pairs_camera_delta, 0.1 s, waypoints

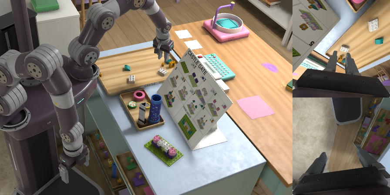R -269 277 1408, -8 73 68, 61 -50 61, 94. L 89 -209 1932, 4 60 80, -84 -41 35, 27. Base. Camera 1325, 7 -73 -68

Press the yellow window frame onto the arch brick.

R: position x=+0 y=+0 z=+0 | L: position x=+14 y=-17 z=+50 rotation rx=+0.1 ry=+5.3 rz=+4.6 | base forward=+0 left=+0 turn_left=+0.0
